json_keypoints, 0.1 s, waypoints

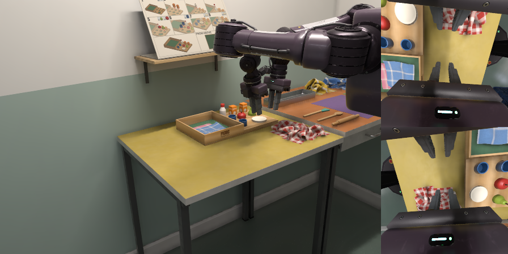R 536 -20 131, 0 16 -99, 100 1 0, 20. L 534 75 131, 0 -18 -98, -100 0 0, 20. Base. Camera -387 918 539, 81 -46 -35, -51 -86 -6
{"right": {"points": [536.2, -38.5, 249.3, 516.0, -19.9, 130.7, 555.9, -19.6, 130.7]}, "left": {"points": [533.5, 96.6, 248.7, 513.6, 75.0, 130.6, 553.8, 75.2, 130.6]}, "base": [0.0, 0.0, 0.000]}

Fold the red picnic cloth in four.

{"right": {"points": [544.0, -83.5, 243.2, 520.8, -62.9, 124.9, 568.6, -62.6, 125.2]}, "left": {"points": [535.4, 71.7, 240.9, 512.2, 50.4, 122.8, 559.4, 50.6, 122.9]}, "base": [0.3, 0.7, 0.000]}
